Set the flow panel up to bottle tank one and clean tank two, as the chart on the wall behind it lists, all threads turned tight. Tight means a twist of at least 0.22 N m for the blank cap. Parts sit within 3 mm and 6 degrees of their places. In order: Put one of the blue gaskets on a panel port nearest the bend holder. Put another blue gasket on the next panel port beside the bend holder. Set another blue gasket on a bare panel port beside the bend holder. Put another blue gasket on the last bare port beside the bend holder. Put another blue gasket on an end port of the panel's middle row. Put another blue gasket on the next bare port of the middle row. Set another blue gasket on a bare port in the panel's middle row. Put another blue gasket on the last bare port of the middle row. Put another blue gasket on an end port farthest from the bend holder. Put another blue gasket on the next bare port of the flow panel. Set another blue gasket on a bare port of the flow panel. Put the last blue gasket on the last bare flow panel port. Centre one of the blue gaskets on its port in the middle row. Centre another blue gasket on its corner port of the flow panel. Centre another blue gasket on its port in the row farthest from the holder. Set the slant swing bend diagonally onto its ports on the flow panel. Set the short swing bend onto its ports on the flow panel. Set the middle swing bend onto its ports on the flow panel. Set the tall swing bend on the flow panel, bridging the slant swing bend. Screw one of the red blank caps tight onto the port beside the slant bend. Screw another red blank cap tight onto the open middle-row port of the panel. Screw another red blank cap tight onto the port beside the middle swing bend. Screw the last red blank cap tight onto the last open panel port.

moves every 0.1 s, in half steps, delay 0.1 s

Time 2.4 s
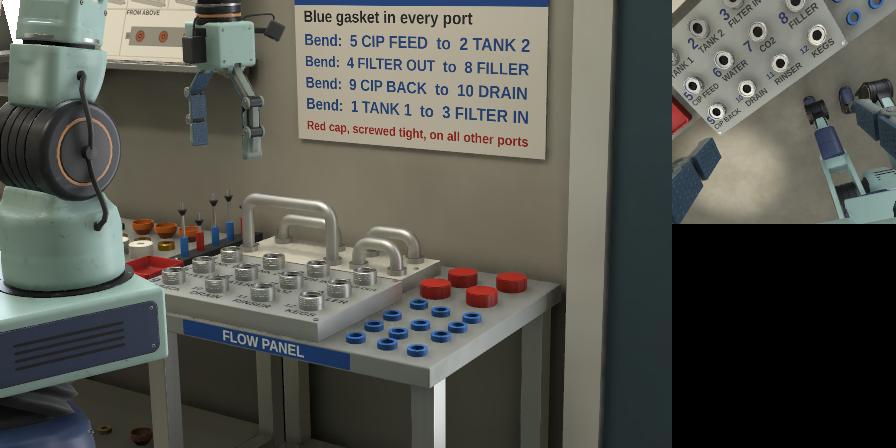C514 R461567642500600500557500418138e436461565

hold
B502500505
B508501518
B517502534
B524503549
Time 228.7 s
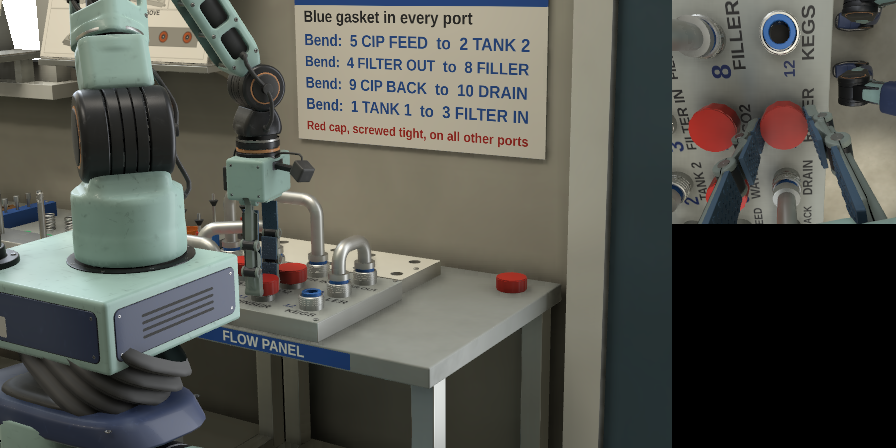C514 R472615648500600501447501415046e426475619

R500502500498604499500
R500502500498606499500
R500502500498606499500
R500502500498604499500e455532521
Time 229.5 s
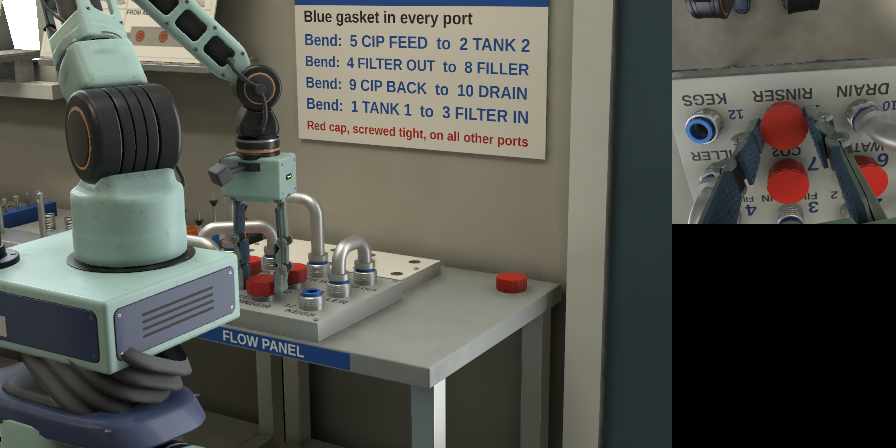C514 R472615648499600500415499552045e409487627

hold
hold
hold
R498500499499502502510
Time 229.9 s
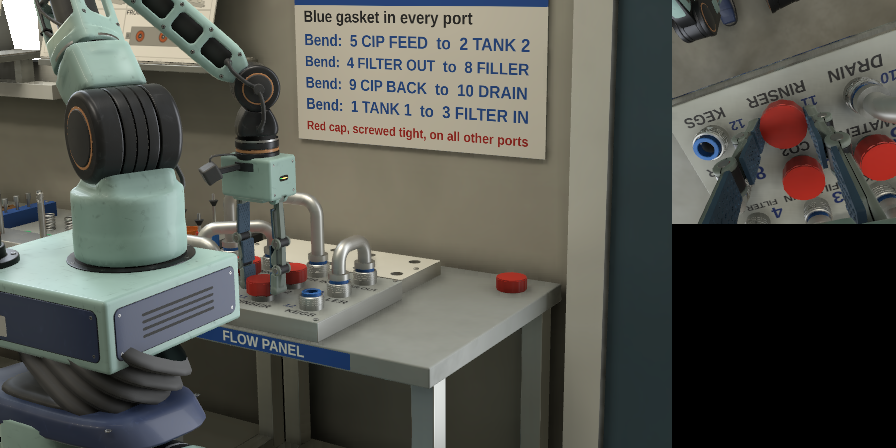C514 R472615648500600500420500560045e407488627

R498500499499502502509
hold
hold
R501494498
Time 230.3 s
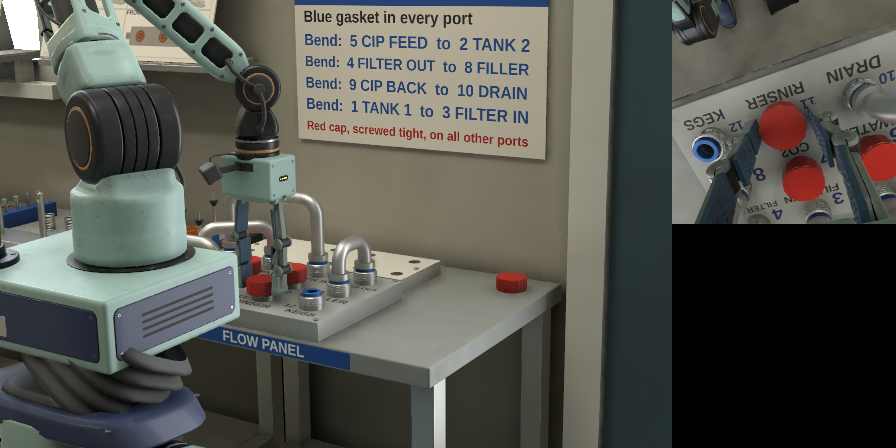C514 R471615648500600500421500561054e408488627

R501480498
R506458502500496500503e489486479
R515432506500488500500
R534426511500470500500
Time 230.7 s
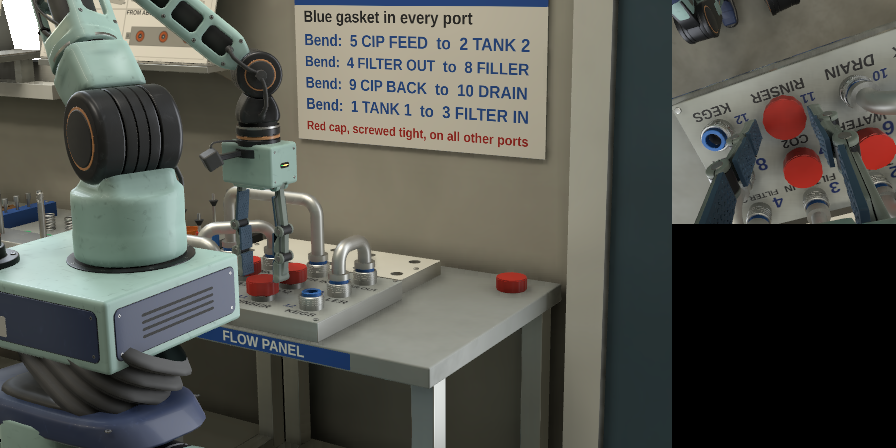C514 R472608648500600500419500559057e407486624

R563436519500446500500
R586454527500424500500
R596472529499412502500
R600486529500408500500
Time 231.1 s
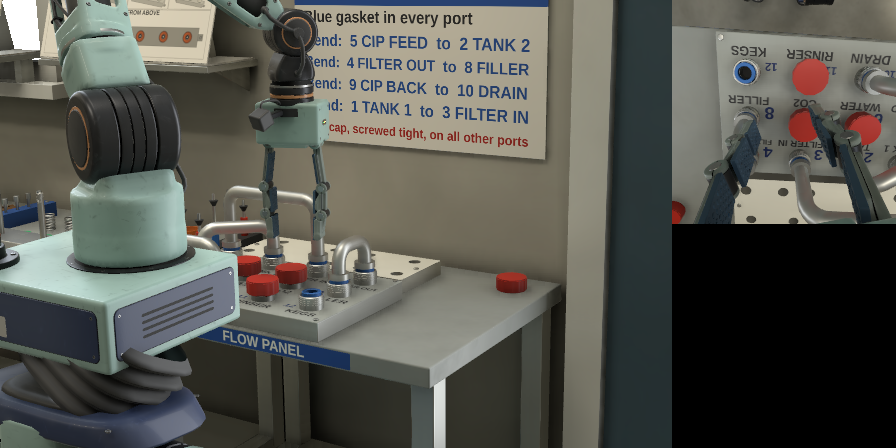C514 R487595653500600500401500517057e416480621

R600496529502406501500
R600504529502404501500e590514528
R600510529502406499500e585522529
R600514530502404499500e589526524
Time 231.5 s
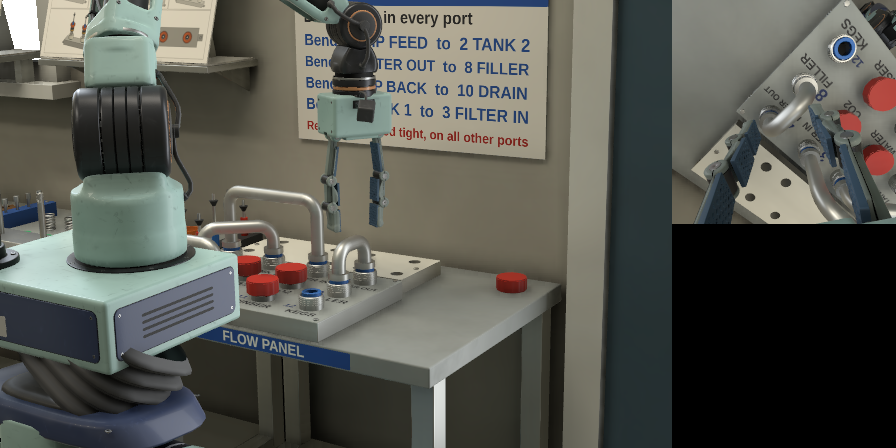C514 R509595659499600499415499448057e437481627

R600516530502404501500e592532518
R600522529502404501500
R600526529502404499500
R598528530504404499500
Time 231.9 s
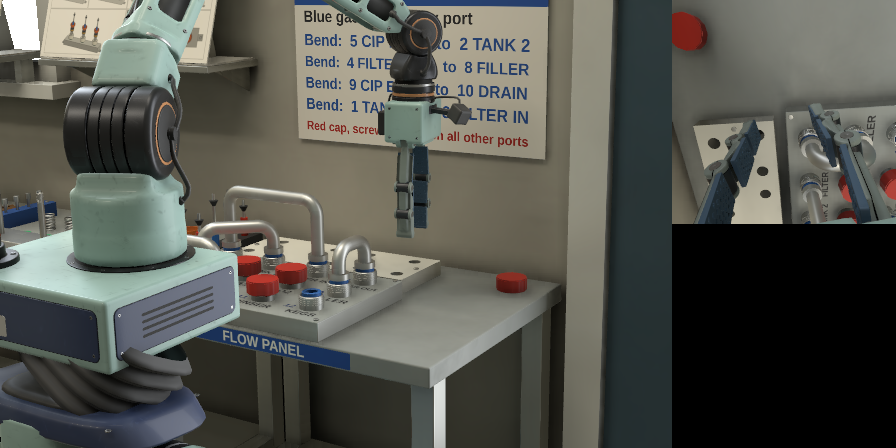C514 R531599665499600499471499404057e458488632

R596530529504404499500
R596534529502404499500
R594538529502406499500
R590544528502418499500e581584499
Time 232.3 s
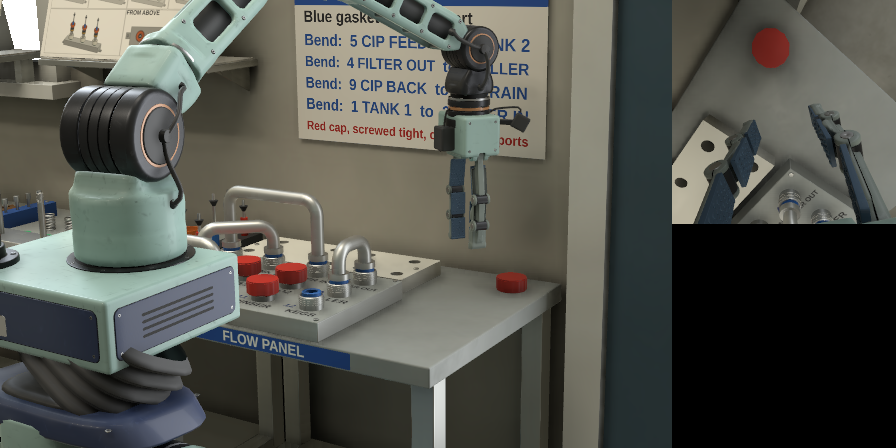C514 R555607672499600499550500413057e484505632

R583548524502438499500
R559546520502462499500
R532538513502482499500
R513526507
